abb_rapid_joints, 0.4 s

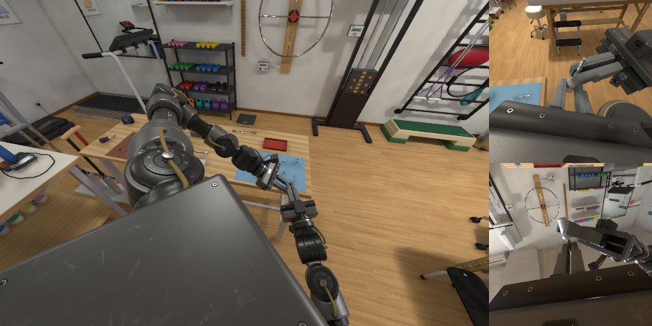R joints 21 -7 -66 87 2 -3 7, 424 283 193, 41 90 16, -89 43 -16, 5. L joints 72 82 -113 128 0 -6 -132, 432 296 158, 55 -64 -53, -82 -53 -21, 16. Torso joints 786. Camera 93 69 683, 37 59 -72, 85 -53 0
T_ROB_R: MoveAbsJ [20.8,-6.6,-66.1,87.3,2.3,-3.3,6.6], vmax, fine, tool0;
T_ROB_R: g_MoveTo 5.2;
T_ROB_L: MoveAbsJ [71.7,81.7,-112.8,128.2,-0.2,-5.7,-131.9], vmax, fine, tool0;
T_ROB_L: g_MoveTo 16.4;
Set_torso [785.8];

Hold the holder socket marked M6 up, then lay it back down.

T_ROB_R: MoveAbsJ [23.8,-5.4,-65.9,86.6,-2.3,-2.4,9.9], vmax, fine, tool0;
T_ROB_R: g_MoveTo 0.0;
T_ROB_L: MoveAbsJ [73.4,81.3,-111.8,126.1,-4.6,-0.6,-132.7], vmax, fine, tool0;
T_ROB_L: g_MoveTo 0.2;
